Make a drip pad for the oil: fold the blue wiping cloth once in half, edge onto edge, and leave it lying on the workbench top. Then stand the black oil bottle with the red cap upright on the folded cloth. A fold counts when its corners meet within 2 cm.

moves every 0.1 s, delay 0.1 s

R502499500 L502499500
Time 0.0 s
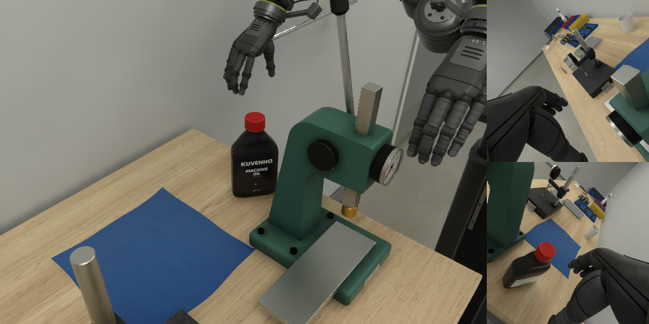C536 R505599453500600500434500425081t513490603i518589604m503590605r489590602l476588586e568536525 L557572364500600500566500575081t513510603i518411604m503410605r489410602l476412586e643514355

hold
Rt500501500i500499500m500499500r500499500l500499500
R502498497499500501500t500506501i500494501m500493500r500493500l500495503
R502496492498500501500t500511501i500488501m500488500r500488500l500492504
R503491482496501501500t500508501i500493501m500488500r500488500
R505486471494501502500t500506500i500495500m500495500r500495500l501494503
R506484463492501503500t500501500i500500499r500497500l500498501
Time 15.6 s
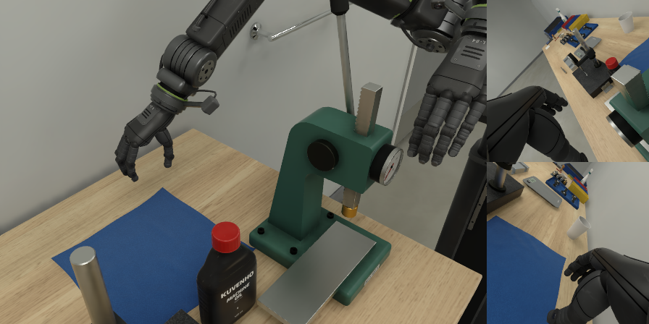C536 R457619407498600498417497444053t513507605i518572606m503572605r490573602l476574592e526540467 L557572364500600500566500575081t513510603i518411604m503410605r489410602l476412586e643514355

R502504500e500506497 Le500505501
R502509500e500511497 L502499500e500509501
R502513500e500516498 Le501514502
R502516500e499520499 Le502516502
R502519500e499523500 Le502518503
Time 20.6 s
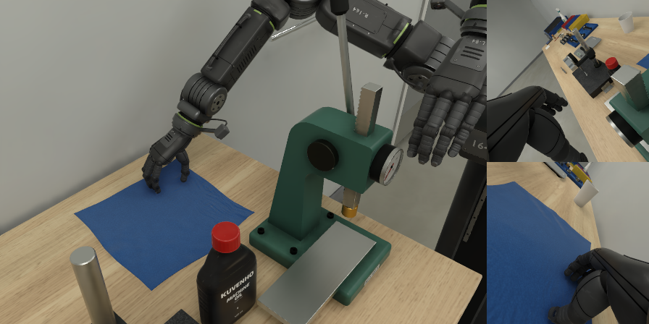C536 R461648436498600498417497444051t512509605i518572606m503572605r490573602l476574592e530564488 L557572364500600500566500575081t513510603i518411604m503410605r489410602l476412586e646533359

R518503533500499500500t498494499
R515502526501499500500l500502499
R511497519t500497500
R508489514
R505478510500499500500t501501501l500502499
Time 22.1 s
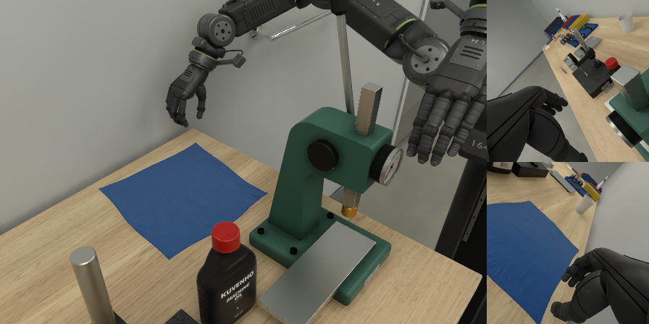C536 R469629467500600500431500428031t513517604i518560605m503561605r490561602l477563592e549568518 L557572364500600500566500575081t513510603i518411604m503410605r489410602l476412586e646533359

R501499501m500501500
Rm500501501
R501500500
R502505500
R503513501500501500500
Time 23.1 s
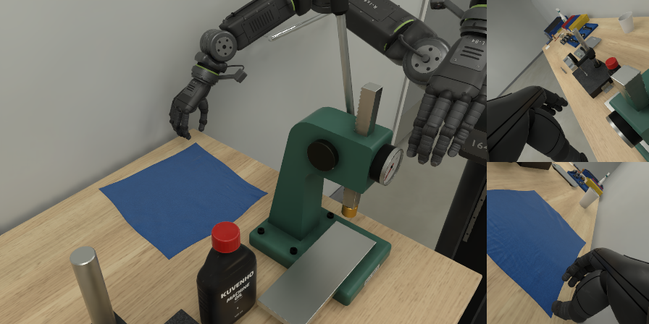C536 R470640469500600500430500429030t513518604i518561605m503561606r490561602l477563592e548571518 L557572364500600500566500575081t513510603i518411604m503410605r489410602l476412586e646533359

R503518501
R502515500
R501512500
R501507500
hold
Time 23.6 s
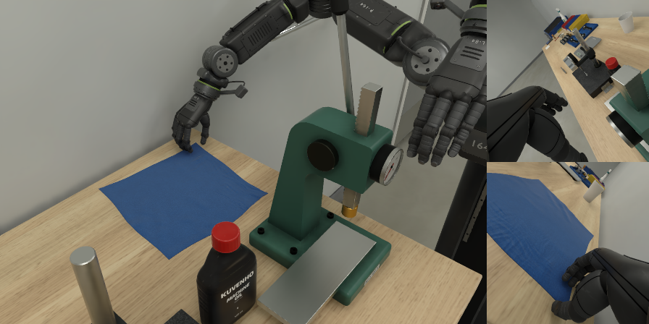C536 R470648469500600500429500429030t513518604i518561605m503560605r490561602l477563592e546574518 L557572364500600500566500575081t513510603i518411604m503410605r489410602l476412586e646533359

hold
Rt500503500i500498500m500498500r500497500l500497500
Rt500505500i500496500m500496500r500495500l500495500
Ri500496500r500495500l500495500
Rt500505500i500495500m500496500r500495500l500495500
Rt500505500i500495500m500496500r500495500l500495500
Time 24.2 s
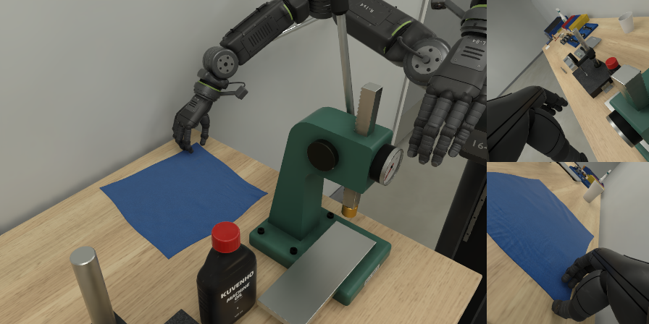C536 R470649469499600500429500429025t513520605i518558605m503557605r490557602l477559592e546574518 L557572364500600500566500575081t513510603i518411604m503410605r489410602l476412586e646533359

R501503500t500505500m500496500r500495500l500495500
Rt500505500i500495500m500496501r500495500l500495500
Rt500506500i500495500m500496501r500495500l500495500
Rt500506499i500495500m500496500r500495500l500495500
Rt500507499i500495500m500495500r500495500l501495500
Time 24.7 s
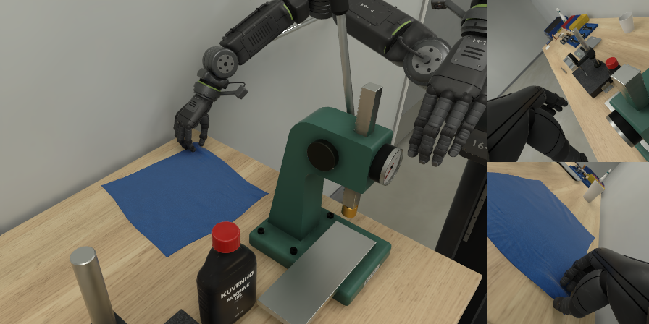C536 R470648469500600500429500429016t513524605i518552605m503551605r490549602l476551592e546574518 L557572364500600500566500575081t513510603i518411604m503410605r489410602l476412586e645533359

Rt500507499i500495500m500495500r500494500l501495500
Ri500495500m500496500r500494500l500495500
Rt500505500i500494500m500495500r500494500l500495500
Rt500505500i500494499m500496500r500495500l500495500 L502499501
Rt500505500i500494499m500495500
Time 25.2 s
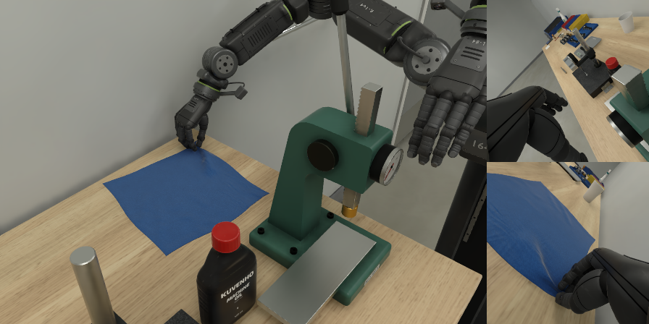C536 R470648469499600500429500429002t513530605i517545606m503545605r490541603l476544592e546574518 L557572364500600500566500575081t513510603i518411604m503410605r489410602l476412586e646533359

Rt500506500i500494498m500495500
Rt500502499i500498499m500497500l500499500
Rt501512496i499493497m500497498
Rt502521491i498488495m501495497
Rt503527489i498485494m501493497
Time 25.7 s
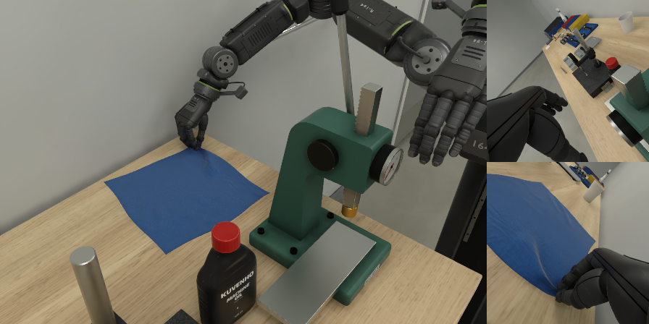C536 R470648469499600500429500429000t513532605i518543606m503541605r490538603l476540592e546574518 L557572364500600500566500575081t513510603i518411604m503410605r489410602l476412586e646533359

Rt503526489m501493497
R500499499
R499493497500500500500
R496484495499501501500t502526488
R493476493m500492496
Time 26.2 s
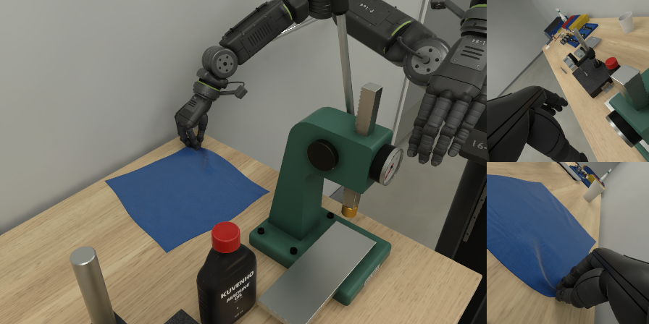C536 R470648469500600500429500429000t514533605i519542605m504541606r490538603l476540592e546574517 L557572364500600500566500575081t513510603i518411604m503410605r489410602l476412586e646533359

R490472489499501502500
R486472485498501503500
R480475480497502504500
R475479477497503505500e484510488
R472485474497503505500e480517485
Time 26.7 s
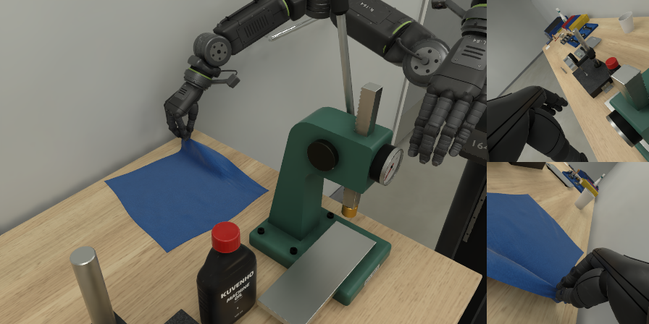C536 R464637463496600498428496431000t514533605i519542605m504541606r490538603l476540592e544574516 L557572364500600500566500575081t513510603i518411604m503410605r489410602l476412586e646533359

R471491472497502505500
R472496471497502506500
R473499474497502506500
R478501481497503505500e483572484
R484502489e489565483
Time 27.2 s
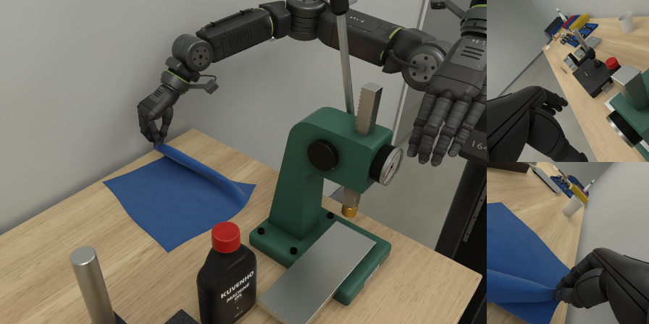C536 R451633451489599494427488433000t514533605i519542605m504541606r490538603l476540592e535588509 L557572364500600500566500575081t513510603i518411604m503410605r489410602l476412586e646533359

R492500493e493541485
Re497521491
hold
R502499500500500501500
hold
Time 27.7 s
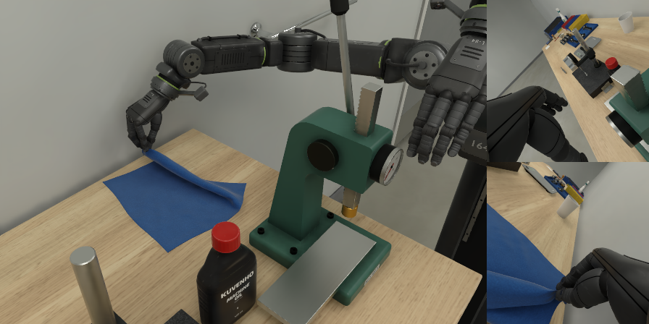C536 R446634448487599493426485435000t514533605i519542605m504541606r490538603l476540592e532605505 L557572364500600500566500575081t513510603i518411604m503410605r489410602l476412586e646533359

hold
R498499500499502503500
R495499498498504506500
R490500496498506510500
R487501495497507513500
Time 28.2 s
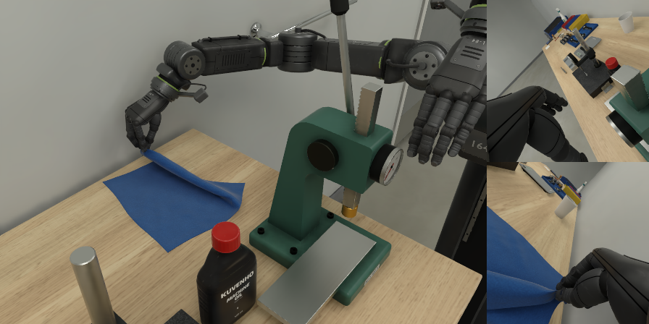C536 R445634447483598492425482436000t514533605i519542605m504541606r490538603l476540592e532605505 L557572364500600500566500575081t513510603i518411604m503410605r489410602l476412586e646533359

R487501495497507512500
R489501496497506510500
hold
hold
R501498500500500502500
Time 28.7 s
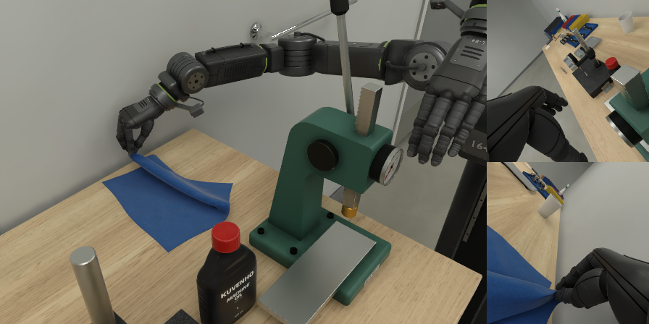C536 R439635445468594491423469444000t514533605i519542605m504541606r490538603l476540592e532607504 L557572364500600500566500575081t513510603i518411604m503410605r489410602l476412586e646533359

hold
hold
hold
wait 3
R498500497500501501500
R493501493500501503500
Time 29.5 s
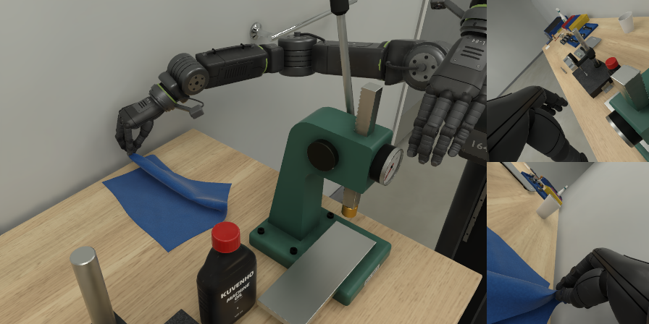C536 R438635445467594491424467444000t514533605i519542605m504541606r490538603l476540592e532607505 L557572364500600500566500575081t513510603i518411604m503410605r489410602l476412586e646533359

R491506489500500505500
R491512488501500506500
R493517491501500506500
R496520494501500505500
R498519497500500504500
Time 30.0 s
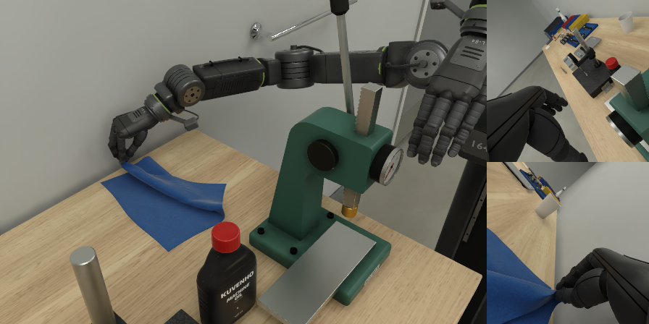C536 R434639441461592492425463444000t514533605i519542605m504541606r490538603l476540592e530614499 L557572364500600500566500575081t513510603i518411604m503410605r489410602l476412586e646533359

R500517497500500504500
R500511498
hold
hold
hold
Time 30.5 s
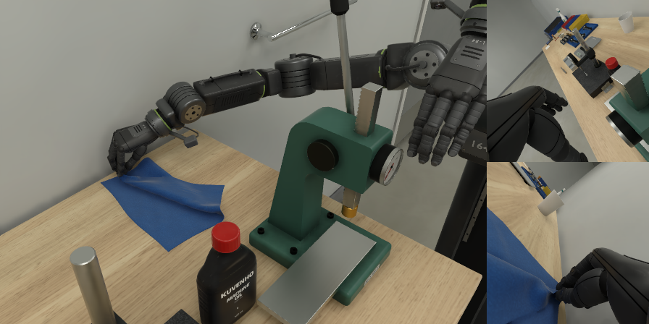C536 R433645440457590492427460444000t514533605i519542605m504541606r490538603l476540592e531618498 L557572364500600500566500575081t513510603i518411604m503410605r489410602l476412586e646533359

hold
hold
R501498501
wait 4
Rt501517493i498493497m500499498r499505500l499504501
Rt499500498i499508501m500510500r499513501l498512501
Rt499488499i500515500m500515500r500519500l499521501
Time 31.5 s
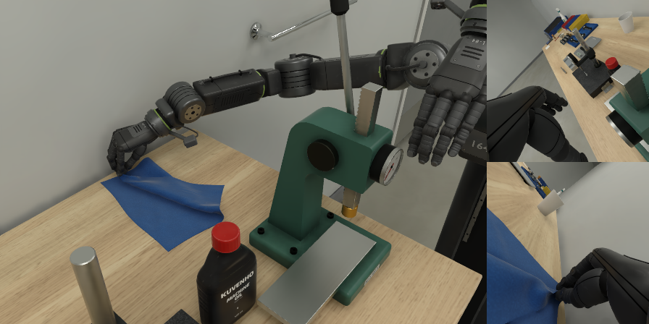C536 R432645440456590492427460444000t514533605i519542605m503542605r489540602l476542592e531618498 L557572364500600500566500575081t513510603i518411604m503410605r489410602l476412586e646533359

Rt499486500i500517501m500514500r500514500l500516500
Rt500486500i499515499m500511500r501507499l502508499
Rt500494500i499507499r500505499l502504499
Rm500503500l501502499
Rr500503500
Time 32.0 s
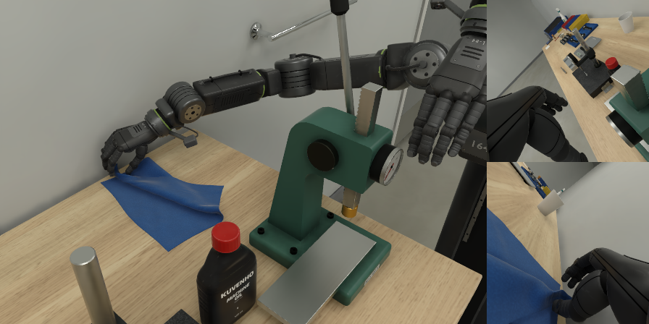C536 R432645440456590492427460444027t513519604i518560606m503559605r489557602l477560592e531618498 L557572364500600500566500575081t513510603i518411604m503410605r489410602l476412586e646533359

Ri500499500
R502498501
R503493501
R504486502
R506476503
R510469503501498499500t500499500i500502500m500501500r500502500l500502500
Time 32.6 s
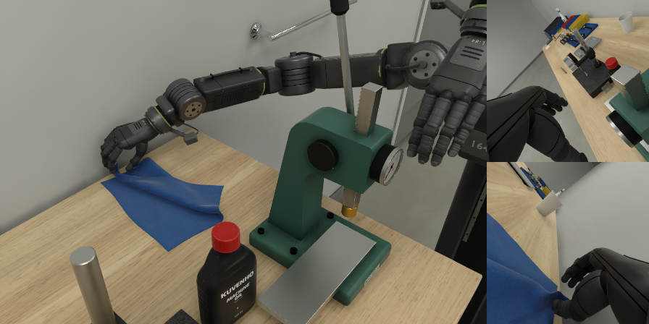C536 R433642441456590492427460444027t513519604i518559605m503559605r489559602l477561592e531617498 L557572364500600500566500575081t513510603i518411604m503410605r489410602l476412586e646533359

R518469502502494497500
R526473499503489495500m500501500
R533481496505485493500t500499500
R537487494506482492500
R539492492506481491500
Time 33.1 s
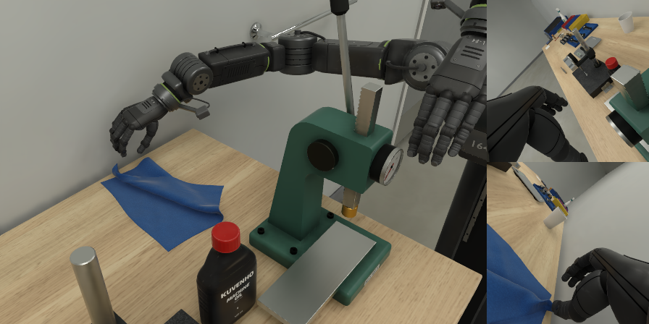C536 R442632440463593491433467433029t513519604i518560605m503560605r489561602l476563592e532606505 L557572364500600500566500575081t513510603i518411604m503410605r489410602l476412586e646533359

R540493492506481491500
R540493492506481491500
R540493494506481491500
R540494493505481491500
R540494493505481491500
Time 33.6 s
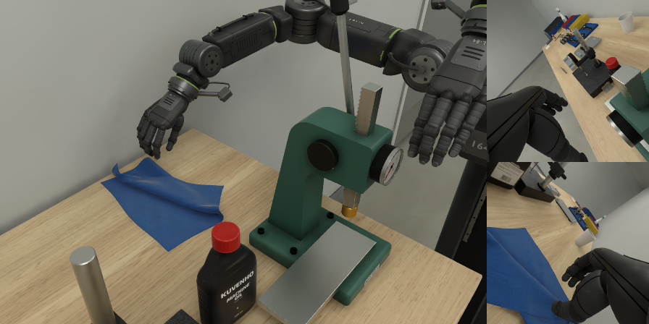C536 R459629437478597492452482414030t513518604i518560605m503560605r489561602l476563592e535586509 L557572364500600500566500575081t513510603i518411604m503410605r489410602l476412586e646533359

R540494493506480491500
R539494492506480491500
R539494492506481491500e497507498
R538494492506482491500e496510497
R533495494505484492500e496508496
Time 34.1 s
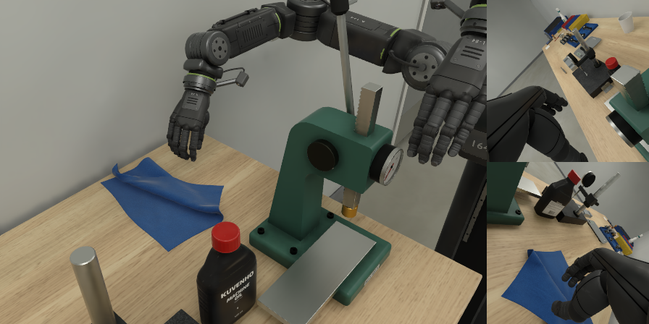C536 R476627433493600496477495403030t513518604i518560605m503560605r489561602l476563592e535585510 L557572364500600500566500575081t513510603i518411604m503410605r489410602l476412586e646533359

R525497496503488494500e497505497
R515498498502493496500e498501497
R508498500
hold
hold
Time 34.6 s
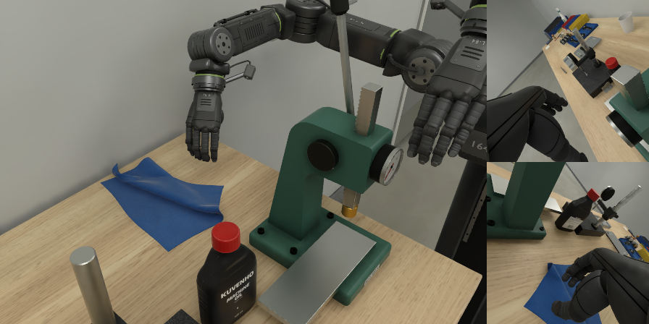C536 R484626431500600500490500400030t513518604i518560605m503560605r489561602l476563592e534586509 L557572364500600500566500575081t513510603i518411604m503410605r489410602l476412586e646533359

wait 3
R502500501
hold
R503500500
hold
hold
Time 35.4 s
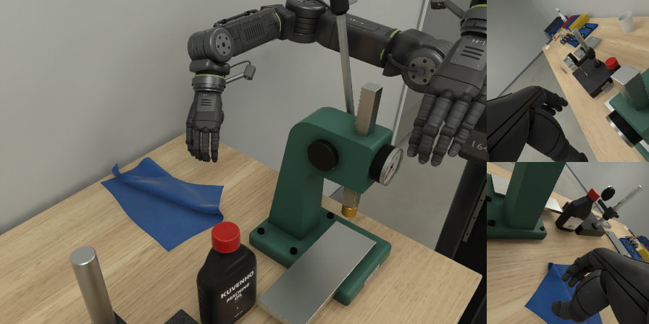C536 R484626431500600500490500400030t513518604i518560605m503560605r489561602l476563592e534586509 L557572364500600500566500575081t513510603i518411604m503410605r489410602l476412586e646533359

hold
R501504501
R501510501500499500500
R500521501500498500500
R499530501500497501500
R499536501500497500500
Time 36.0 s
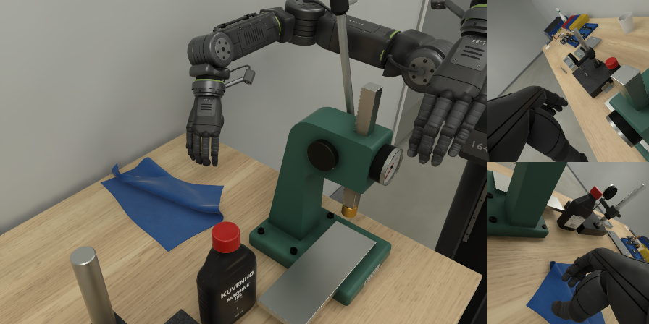C536 R484630431500600500491500400030t513518604i518560605m503560605r489561602l476563592e534588509 L557572364500600500566500575081t513510603i518411604m503410605r489410602l476412586e646533359

R499535501500497500500e497528498
R500529501
R501521500
R502517500
R502514500
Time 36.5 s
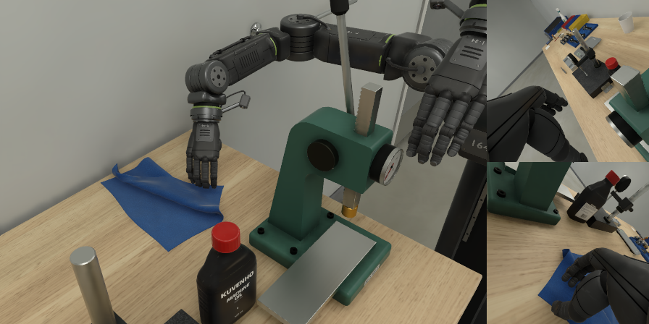C536 R483644432501600500495500400030t513518604i518560605m503560605r489561602l476563592e533598508 L557572364500600500566500575081t513510603i518411604m503410605r489410602l476412586e646533359

R501512501
R501510501
R502506501
R502504501
hold
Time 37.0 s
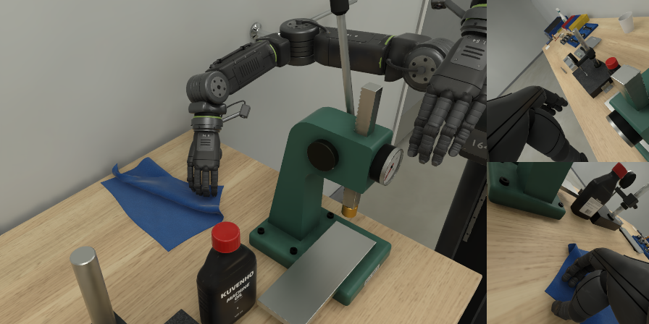C536 R483649431500600500495500400029t513518604i517560605m503560605r489561602l476563592e533600507 L557572364500600500566500575081t513510603i518411604m503410605r489410602l476412586e646533359

Rt500503500i500498500m500498500r500497500l500497500
Rt500505500i500495500m500496500r500495500l500495500
Rm500496500r500495500
Rt500505500i500495500m500496500r500495500l501495500
Rt500505500i500495500m500496500r500495500l501495500
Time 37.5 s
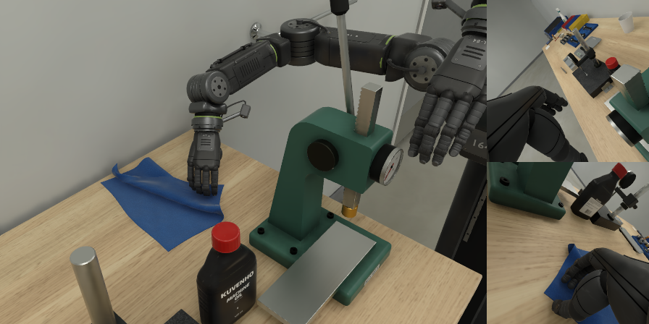C536 R483649431500600500495500400024t513520605i517557605m503556605r489557602l476558592e533600507 L557572364500600500566500575081t513510603i518411604m503410605r489410602l476412586e646533359

Rt500505500i500495500m500496500r500495500l500494500
Rt500506500i500495500m500496500r500495500l500495500
Rt500506500i500495500m500496500r500495500l500495500
Rt500507499i500495500m500496500r500495500l500494500
Rt500507499i500495500m500495500r500495500l500494500
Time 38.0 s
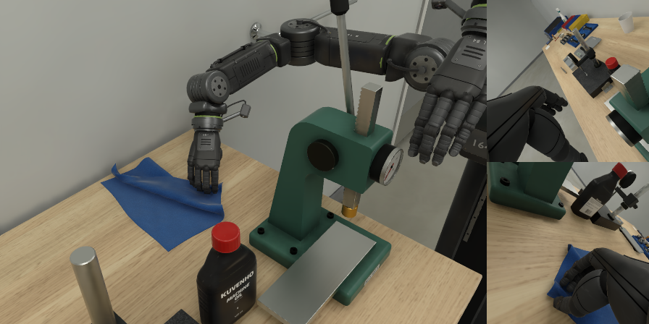C536 R483648432500600500495500400014t512524605i517551605m503551605r489549602l477550592e533600507 L557572364500600500566500575081t513510603i518411604m503410605r489410602l476412586e646533359

Rt500507499i500494500m500495500r500495500l500494500
Rt500506500i500494500m500495500r500494500l500494500
Rt500505500i500498500m500495500r500494500l500494500
Rt500505500i500501500m500495500r500494500
Rt500507500m500495500
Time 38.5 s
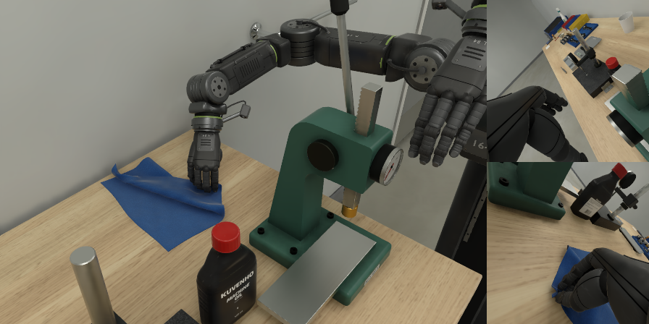C536 R483648431500600500495500400000t513531605i517545606m503544605r489541603l476541592e533600507 L557572364500600500566500575081t513510603i518411604m503410605r489410602l476412586e646533359

Rt500507500m500495500
Rt500508499m500499500
Rt500509497i500495499m500497499
Rt501519493i500489497m501494497
Rt503527489i499485495m501491496
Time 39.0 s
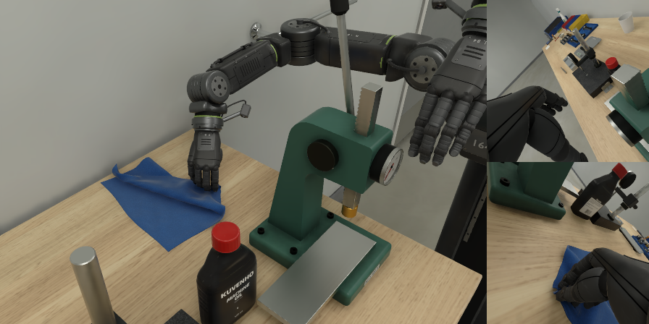C536 R483648432500600500495500400000t513534606i517545606m503542606r489538602l476540592e533600507 L557572364500600500566500575081t513510603i518411604m503410605r489410602l476412586e646533359

R501504500t503529488i499486494
R501499499500500500500
R500493498499501500500
R499483496499504500500m501492496
R498473493498507501500i497486494
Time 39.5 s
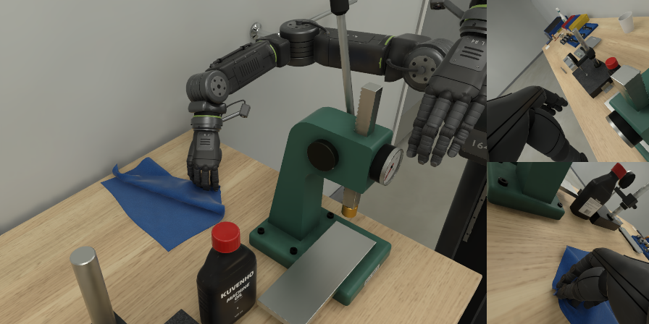C536 R482648431500600500494500400000t513537605i520544606m502541606r489538602l476540592e533600507 L557572364500600500566500575081t513510603i518411604m503410605r489410602l476412586e646533359

R497470488496512501500
R495472483495516501500
R493480480494518501500m503492496
R492487480494518502500
R493493482494516502500
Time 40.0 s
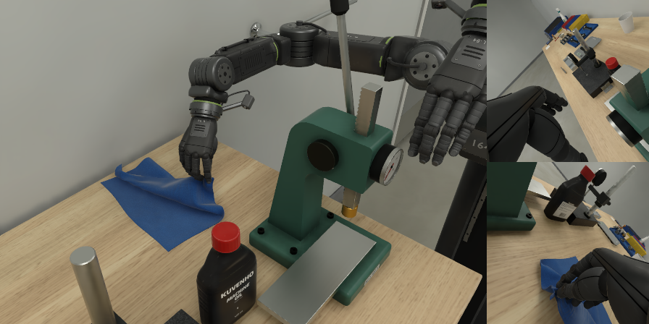C536 R479637424498600494474494404000t514537605i520544606m504541606r489538602l476540592e532601506 L557572364500600500566500575081t513510603i518411604m503410605r489410602l476412586e646533359

R495496485495513502500t501526488
R499498491497508501500
R500498496
hold
hold
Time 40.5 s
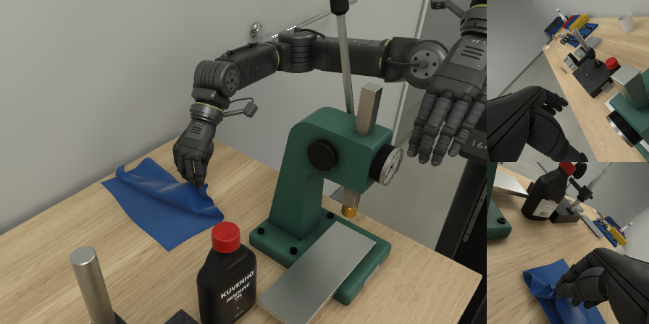C536 R477635419495599489460488409000t515537605i520544606m507541607r489538602l476540592e532604504 L557572364500600500566500575081t513510603i518411604m503410605r489410602l476412586e646533359

hold
R500499497499503501500
R498499492498505502500
R495498485496509503500
R493498479494512503500
R491497476492514504500
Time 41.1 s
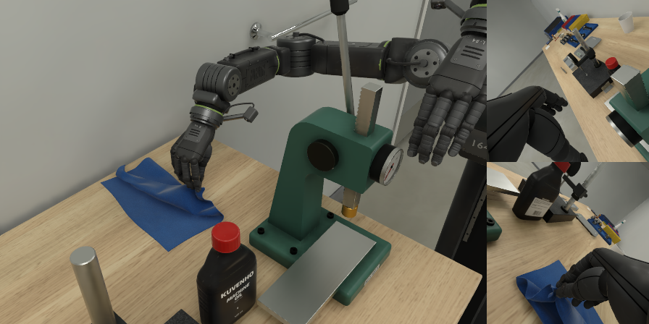C536 R475635416492599487454485413000t515537605i520544606m507541607r489538602l476540592e531607503 L557572364500600500566500575081t513510603i518411604m503410605r489410602l476412586e646533359

R491497475492515505500
R492496479494512504500
R495497485495509503500
R498498492497505502500
hold
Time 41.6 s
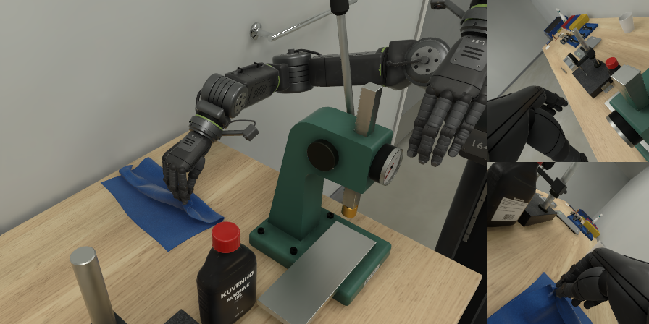C536 R471635406484597480440474424000t515537605i520544606m507541607r489538602l476540592e529614496 L557572364500600500566500575081t513510603i518411604m503410605r489410602l476412586e646533359

hold
hold
hold
R498500497499502501500
R494501493498505502500
R492501491498506503500
